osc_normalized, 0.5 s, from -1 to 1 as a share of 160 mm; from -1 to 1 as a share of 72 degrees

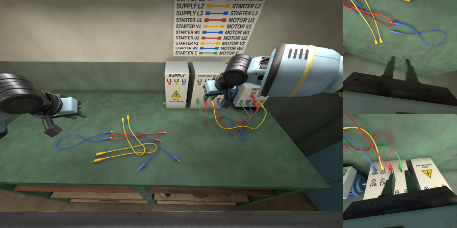R 623 -182 1006, 48 11 -87, -19 98 2, 26. L 498 378 1008, 49 9 -87, -20 98 -1, 25. Base. Head 0 46. Camera 178 0 1347, 70 0 -72, 0 -100 0

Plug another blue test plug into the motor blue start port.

[-0.378, 0.461, -0.158, 0.003, -0.009, 0.431, 0.52, 0.000, 0.000, 0.000, 0.000, 0.000, 0.000, 0.54, 0.000, 0.000, 0.000, 0.000, 0.000]
